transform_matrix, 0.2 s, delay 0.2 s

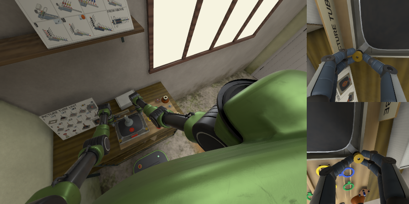R 580 -101 880, 23 2 -97, 96 16 23, 15, tips 0 -18 145, 12 17 146, -12 12 146. L 583 151 880, 22 -5 -97, -95 20 -23, 15, tips 0 18 144, 12 -14 146, -12 -13 146. Base. Camera 98 -30 1820, 47 -23 -85, -43 -90 0
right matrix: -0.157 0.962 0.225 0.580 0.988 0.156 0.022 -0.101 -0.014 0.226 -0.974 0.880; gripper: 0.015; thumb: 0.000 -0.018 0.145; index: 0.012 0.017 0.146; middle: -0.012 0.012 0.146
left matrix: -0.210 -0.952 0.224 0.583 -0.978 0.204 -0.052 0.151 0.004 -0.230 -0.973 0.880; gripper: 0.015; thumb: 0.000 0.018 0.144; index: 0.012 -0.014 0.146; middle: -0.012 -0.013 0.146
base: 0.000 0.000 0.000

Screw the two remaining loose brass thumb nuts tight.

right matrix: -0.001 0.974 0.225 0.578 1.000 0.002 -0.005 -0.098 -0.006 0.225 -0.974 0.881; gripper: 0.000; thumb: 0.000 -0.011 0.143; index: 0.012 0.012 0.144; middle: -0.012 0.004 0.144
left matrix: -0.369 -0.906 0.208 0.581 -0.929 0.361 -0.077 0.151 -0.005 -0.221 -0.975 0.880; gripper: 0.000; thumb: 0.000 0.013 0.142; index: 0.012 -0.007 0.143; middle: -0.012 -0.007 0.144
